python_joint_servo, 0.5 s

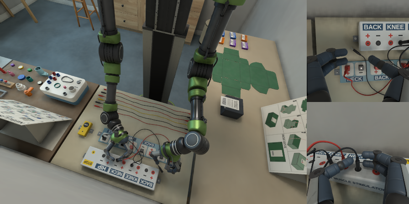R joints -11 7 43 121 -53 -48, 595 -38 70, 97 25 -7, 25 -97 3, 17, tips 0 -18 130, 12 17 131, -12 17 131. L joints 7 2 88 46 -80 63, 556 184 88, 42 -6 -91, -12 -99 1, 44, tips 0 31 130, 12 -30 131, -12 -30 131. Torso joints 763. Base. Camera 664 124 810, -52 -10 -85, -28 96 6
right.servo_j([-0.185, 0.125, 0.743, 2.106, -0.934, -0.837])
right.gripper.move(0.017)
right.move_thumb(0.000, -0.018, 0.130)
right.move_index(0.012, 0.017, 0.131)
right.move_middle(-0.012, 0.017, 0.131)
left.servo_j([0.121, 0.032, 1.529, 0.807, -1.403, 1.094])
left.gripper.move(0.044)
left.move_thumb(0.000, 0.031, 0.130)
left.move_index(0.012, -0.030, 0.131)
left.move_middle(-0.012, -0.030, 0.131)
torso.move(0.763)
base.move(0.000, 0.000, 0.000)

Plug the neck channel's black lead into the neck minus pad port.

right.servo_j([-0.186, 0.123, 0.746, 2.105, -0.933, -0.837])
right.move_index(0.012, 0.017, 0.130)
left.servo_j([0.050, 0.194, 1.280, 0.649, -1.470, 1.303])
